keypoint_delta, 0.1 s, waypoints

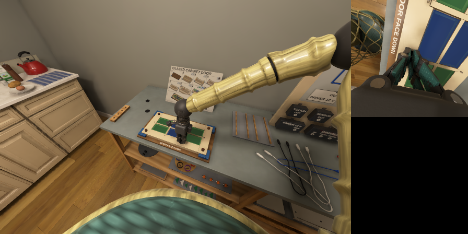R 36 564 416, 0 100 0, 38 0 93, 7. Base. Camera 619, 0 68 73, 100 0 0

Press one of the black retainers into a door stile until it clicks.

R500508500503500507498500493 B500500501
